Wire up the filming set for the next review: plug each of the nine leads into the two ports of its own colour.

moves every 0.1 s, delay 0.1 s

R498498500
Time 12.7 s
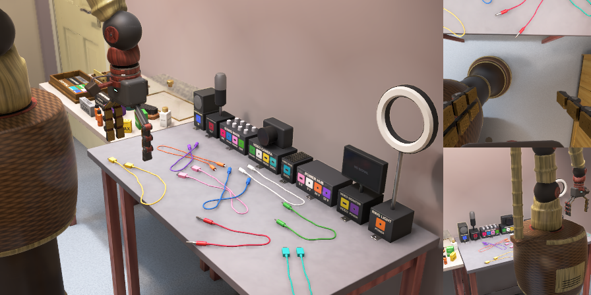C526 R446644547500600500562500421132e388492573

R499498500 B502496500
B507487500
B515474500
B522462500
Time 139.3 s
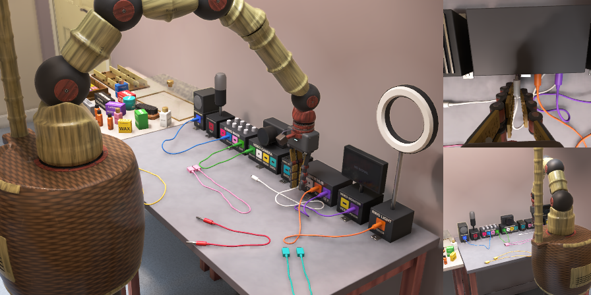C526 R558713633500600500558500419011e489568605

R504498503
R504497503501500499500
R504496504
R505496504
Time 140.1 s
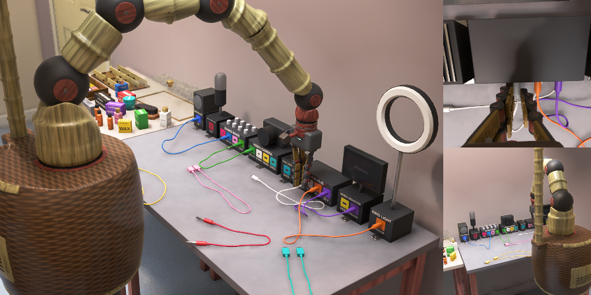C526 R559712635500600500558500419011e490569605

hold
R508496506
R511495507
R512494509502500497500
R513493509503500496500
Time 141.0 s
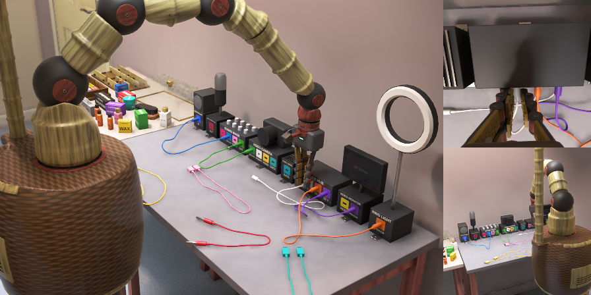C526 R561713636499600501559501419011e491571606

R499496500500500498500
R495497497500500499500
R494498497500500500500
hold
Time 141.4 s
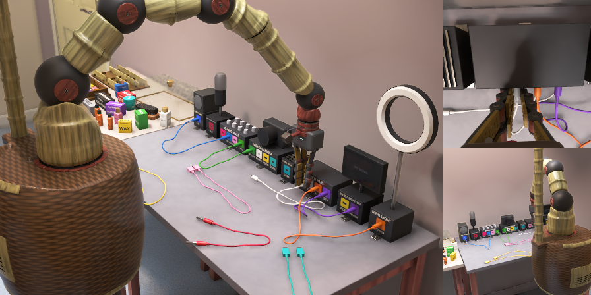C526 R561713636501600500559500419011e490569606

hold
R496498498500500501510
R497498499500500501508
hold
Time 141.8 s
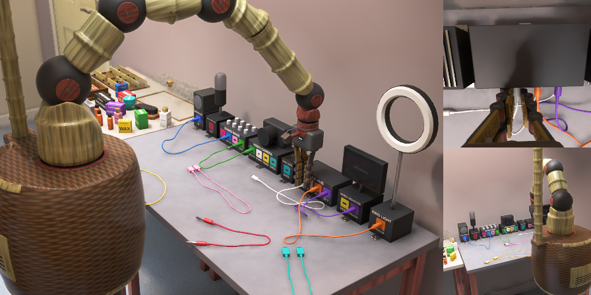C526 R561713636501600501559500419011e490569605

hold
hold
R500498501
hold
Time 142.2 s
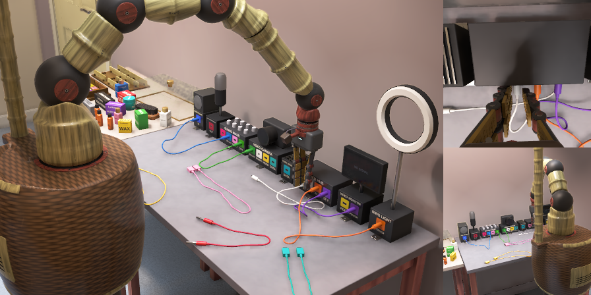C526 R560712635500600501558500419019e490570605

hold
hold
hold
hold
hold
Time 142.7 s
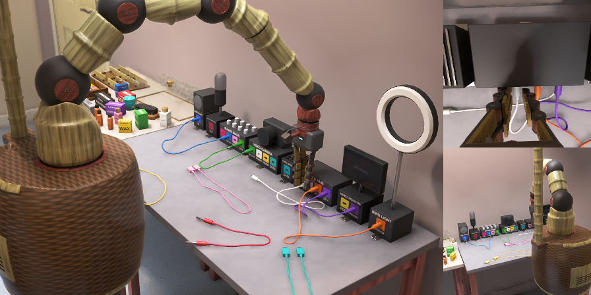C526 R561712635500600500559500419019e490570606

R498498501
hold
hold
hold
R496493498
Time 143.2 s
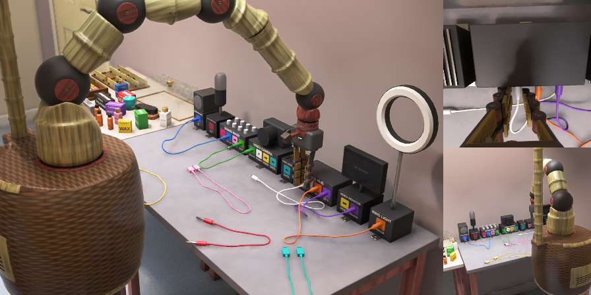C526 R561712636500600500559500419019e490570606

R494485497
R489471494
R484461492500498500531
R479457496500491500500
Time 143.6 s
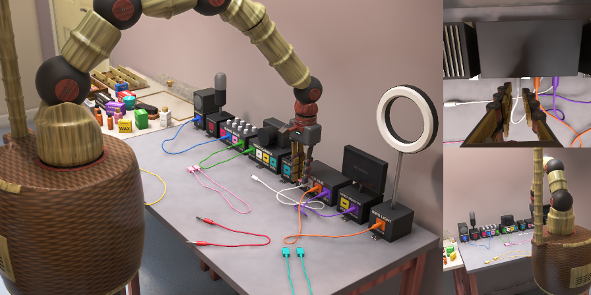C526 R557703634500600501559500419019e486561603

R475461502500483500500
R473473514499472500500
R472484523499462501500
R472493530499456501500
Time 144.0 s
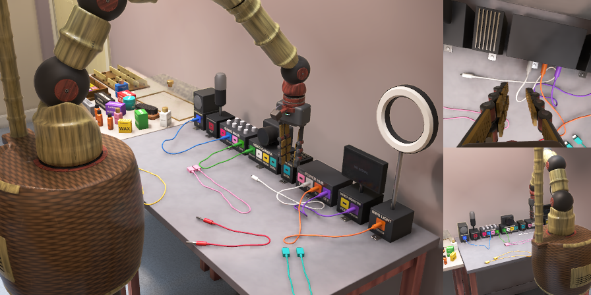C526 R547692638501600500583499445040e477550605

R472497531500455501500
R472498531500455501500
R472499530501454501500
R473501530501455501500
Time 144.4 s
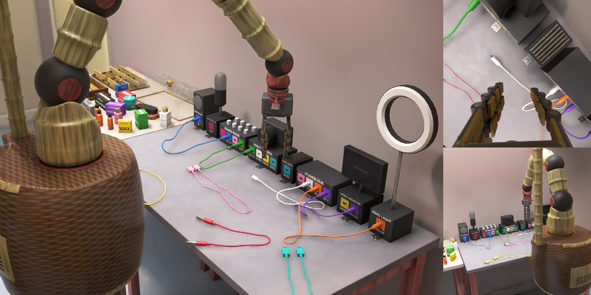C526 R536692650500600500600500505050e471548611

R475506529501457500500
R479516524500465500500
R484524518500473500500
R491523510501484501500
